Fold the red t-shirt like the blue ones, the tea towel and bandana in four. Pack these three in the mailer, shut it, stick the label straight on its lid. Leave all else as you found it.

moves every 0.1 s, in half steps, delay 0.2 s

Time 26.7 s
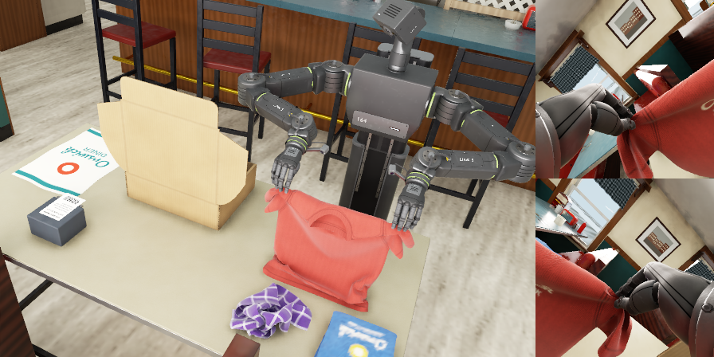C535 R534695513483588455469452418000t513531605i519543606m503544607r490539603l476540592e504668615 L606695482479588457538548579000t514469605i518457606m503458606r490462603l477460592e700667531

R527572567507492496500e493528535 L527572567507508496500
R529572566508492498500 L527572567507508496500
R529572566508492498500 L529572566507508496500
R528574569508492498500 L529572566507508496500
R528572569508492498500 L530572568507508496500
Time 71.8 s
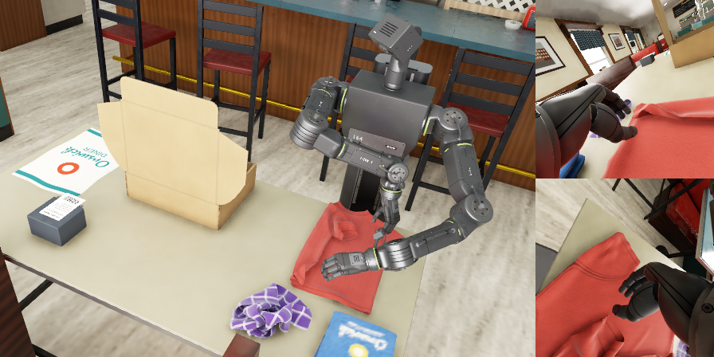C535 R615741537457588519558543431022t512522604i517556605m503557605r490557602l477559592e548668555 L570742484453586520588542525022t513478605i518443605m503443605r490443602l477441592e673706518

hold
hold
L499498503
hold
L497498504
hold
hold
L499498503
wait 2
R496496505t500497500i500503500m500503500r500502500l500503500e496490502 L508494498499500498500t500502500i500497500m500497500r500497500l500497500
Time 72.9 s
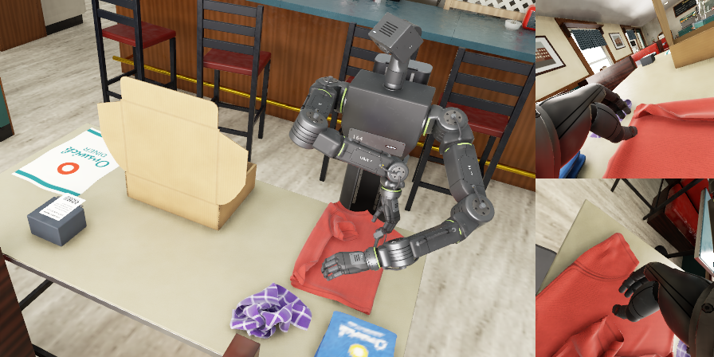C535 R615741537457588519558543431022t512522604i517556605m503557605r490557602l477559592e548668555 L570742484454586520588541525022t513478605i518443605m503443605r490443602l477441592e673706518

R488494506499500498500e491480505 L518490495497500495500
R474488511497502495500 L538482487495500491500i500498500m500498500
R463482515495502491500 L558474482494500488500
R448478517494504488500 L580468477495500485500
R440476515493504486500 L596464476493500481500
R436476510492504484500 L606462480491500478500
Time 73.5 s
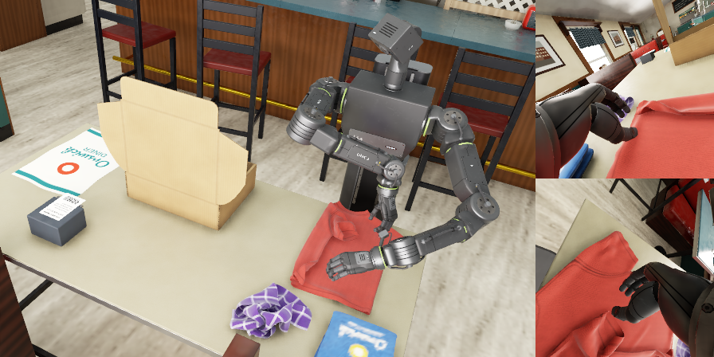C535 R611739538460590517559540430028t512519605i518559605m503559605r490559602l477561592e542665557 L576740482458589518589538524026t512480605i518441605m503441605r490440602l476439592e680702517

R436476506491504482500 L611464484490500476500
R438478498488506481500 L612466490489500474500e572448506
R442480487488506481500 L614470498491502473500
R448484473489504479500 L613478510490504471500
R457490459489502479500 L615486522488508472500
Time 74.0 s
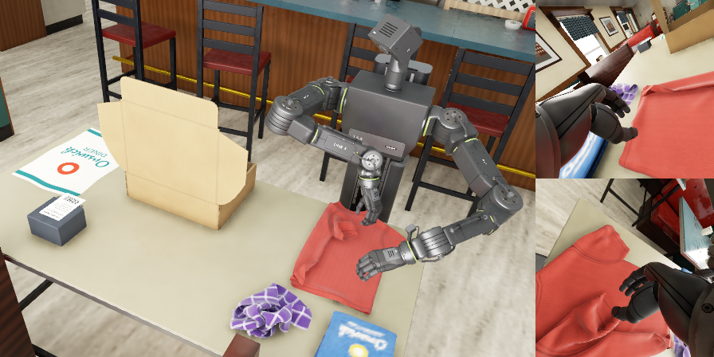C535 R599735539472595512561528425028t512519605i518559605m503560605r490559602l477561592e525664567 L598733478471595511594526522026t512480605i518441605m503441605r490440602l476439592e695693518

R463496440491500478500e459514534 L609494539489514474500
R467500422492498479500 L604498555490520480500
R469502408491496482500 L596502570492522484500
R471506398492496484500 L592504579493522486500
R474506392492494484500 L585506587494522488500
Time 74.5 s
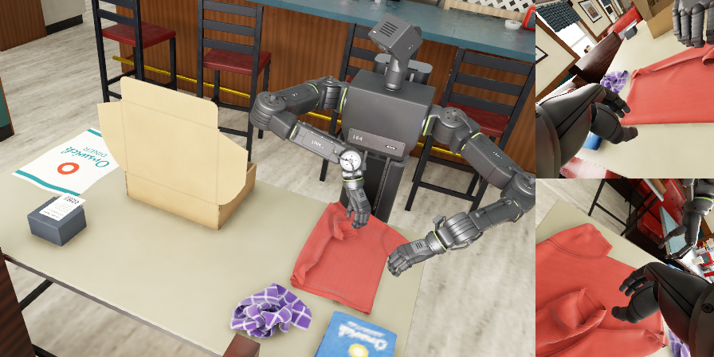C535 R591734528486599507563514424028t512519605i518559605m503560605r490559602l477561592e516667574 L620731483488599505598511514026t512480605i518441605m503441605r490440602l476439592e711686525

R477508388492494484500 L578508592495522487500
R480510387492494484500 L568510598495524487500
R486512384493496486500 L557512599496524488500
R496514383495496489500 L543516597498522492500
R510516383 L531522592500520496500
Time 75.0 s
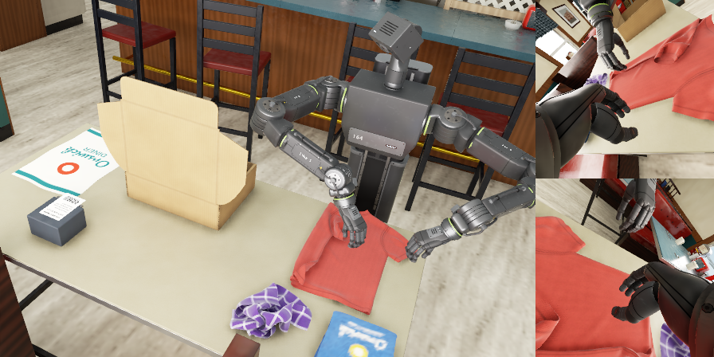C535 R587735506497600502567504426028t512519605i518559605m503560605r490559602l477561592e520673570 L637733500497600501600503499026t512480605i518441605m503441605r490440602l476439592e725681537

R523520387496496497500 L519528587501518497500
R533524389 L513532583502516499500
R540532394 L509540579500516500500
R544540401498498501500 L507550575500516500500
R544552424 L506560564500516500500
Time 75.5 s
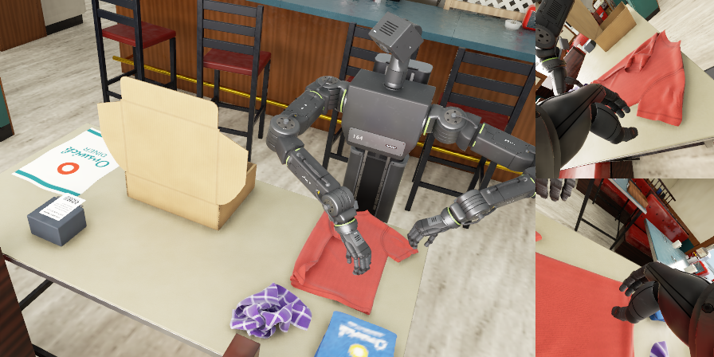C535 R589739485500600501569500428028t512519605i518559605m503560605r490559602l477561592e533680562 L642737515500600500599500487026t512480605i518441605m503441605r490440602l476439592e730679543

R539560449498498501500 L506566551502512499500
R528558475 L506558533502508499500
R518546491 L504544521
L501526511500502500500
R505512504
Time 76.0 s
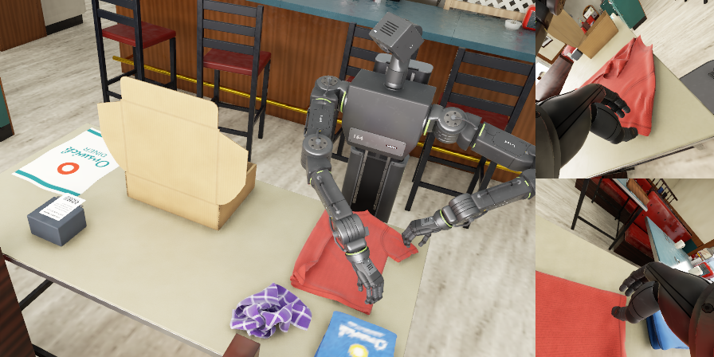C535 R597750469500600501570500429028t512519605i518559605m503560605r490559602l477561592e562690554 L644750527500600500597500478026t512480605i518441605m503441605r490440602l476439592e731681545

hold
hold
hold
hold
hold
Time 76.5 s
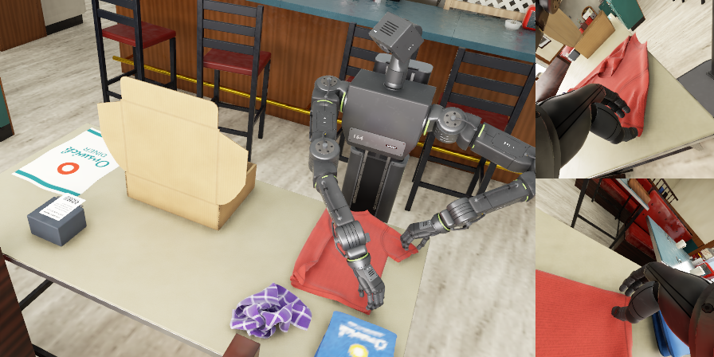C535 R598752469500600500570500429028t512519605i518559605m503560605r490559602l477561592e563691554 L644752528500600500597500477026t512480605i518441605m503441605r490440602l476439592e731681545

hold
R498496505
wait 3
R498500505 L498502501
R497504504 L498506501
R497510504e511506499 L496510500
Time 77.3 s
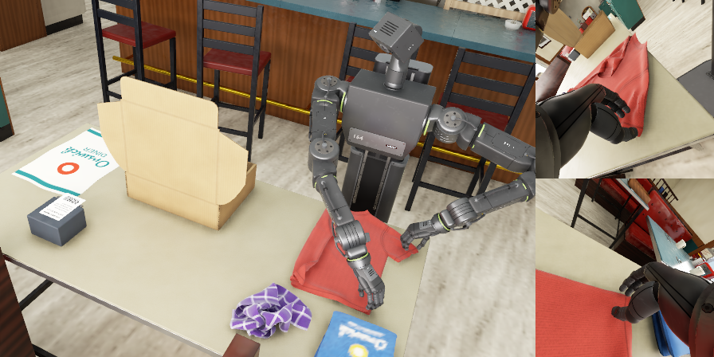C535 R597752469500600500570500429028t512519605i518559605m503560605r490559602l477561592e563691554 L644752528500600500597500477026t512480605i518441605m503441605r490440602l476439592e731681545

R497514504 L496514502
R497514504 L498514501
R499510503 L498512501
R500506504
L499504503
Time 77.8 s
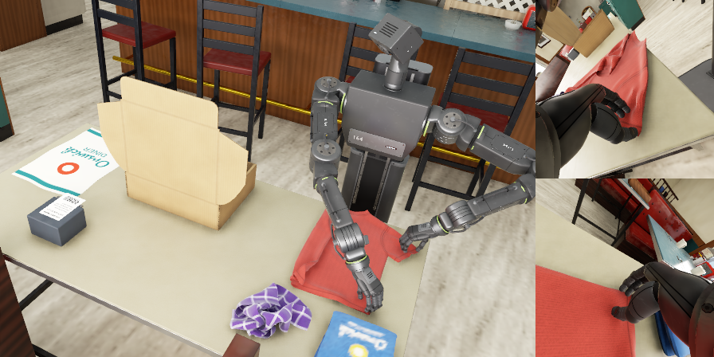C535 R597755469500600500570500429028t512519605i518559605m503560605r490559602l477561592e564692554 L644755528500600500597500477026t512480605i518441605m503441605r490440602l476439592e730683544

R498500505 Lt500501500
Rt501501500
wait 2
R496500506t500505500i500495500m500495500r500495500l500495500 L496502502t500494500i500505500m500504500r500505500l500505500
R494500510 L492502502
R492500511t500505500m500495500l500495500 L490502503i500505500m500505500
R490500512t500505500i500495500m500495500r500495500l500494500 L490502503t500495500i500505500m500505500r500505500l501506500
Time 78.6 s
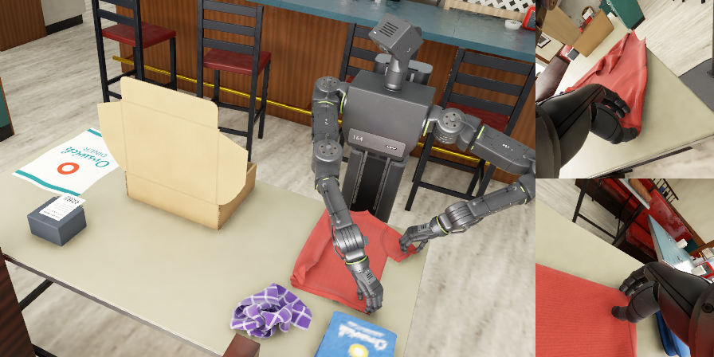C535 R597755469500600500570500429026t512520604i518559605m503559605r490559602l477561592e566693554 L643755528500600500597500477025t512480605i518442605m503442605r490441602l476439592e730684544

R492500511i500495500m500495500r500495500l500494500 L490502503t500495500i500505500m500504500r500505500l501506500
R492500511t500504500i500495500m500495500l500494500 L491502505t500495500i500505500m500504500r500505500l500506500
R494500510t500504500i500495500m500495500r500495500l500494500 L491502505t500494500i500505500m500504500r500505500l500506500
R494500510t500504500i500495500m500495500r500495500l500494500 L491502505t500494500i500505500m500504501r500505500l500506500e495498491
R494500510t500504500i500495500m500495500r500495500l501494500 Lt500494500i500505500m500504501r500505500l500506500
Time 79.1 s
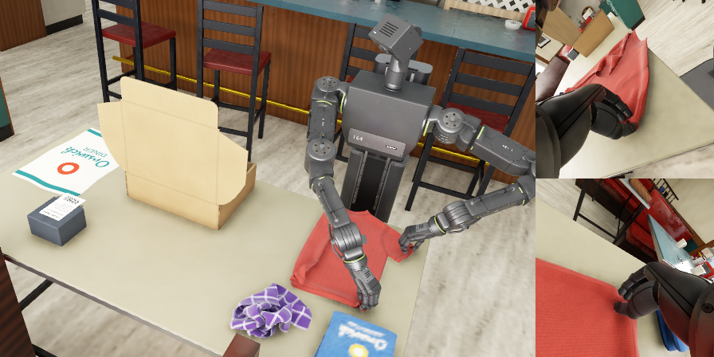C535 R596755470500600500570500429010t512528604i518550605m503550605r490550602l476551592e559693555 L642755528500600500597500477008t512471605i518451605m504450605r490450602l477449592e729685543

Rt501504500i500494500m500495500r500495500l501494500 L495502503t500494500i500505500m500505500r500505500l500506499
Rt501504500i500494499m500495500r500495500l501494500 Lt500493499i500506499m500505500r500505500l500506499
R497500504t501505500i500493499m500495500r500495500 Lt501491499i500506499m500505500r500505500
Ri500494498m500494500r500495500 Lt501495499i500507498m500505500r500505500
Rt501507499 Lt501494498i499503499m500502499r500504500
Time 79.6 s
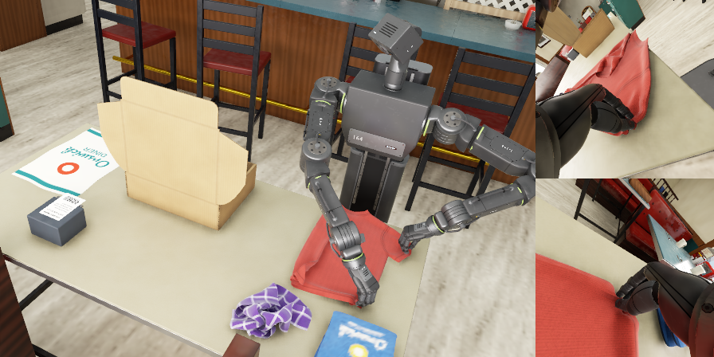C535 R595755471500600500570500429000t512532605i518544606m503544606r490543602l477543592e557693555 L641755528500600500597500477000t512468606i518455606m503456605r490456602l476457592e728684542

Rt501513496i499493497m501496498 Lt502475491i498513495m500507497
Rt504530486i498484493m502492495 Lt505459479i497521489m501511494
Rt507543473i496476487m502487492 Lt508450467i496527484m502514492
Rt508545469i496474485m501485491 Lm502513492
Lt508453468
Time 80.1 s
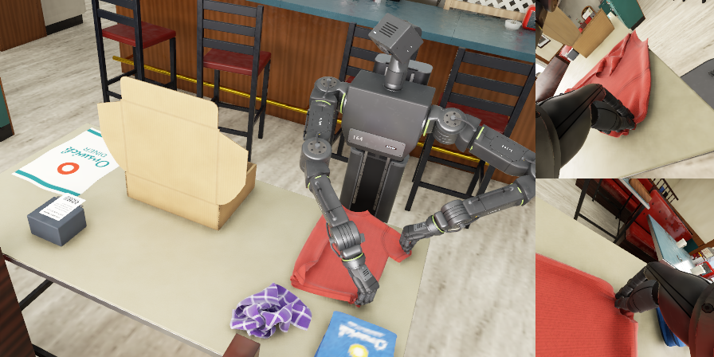C535 R595755471500600500570500429000t512532606i518542605m504541606r490539602l477540592e557693555 L641755528500600500597500477000t512466606i518456606m503459606r489461602l477460591e728684542

Ri496475485
Lt508472477i496523486m501506496
L496498502t508475480i496521487m501505497
R497498504499500498500 L496492502
R497494504 L493482504499500498500
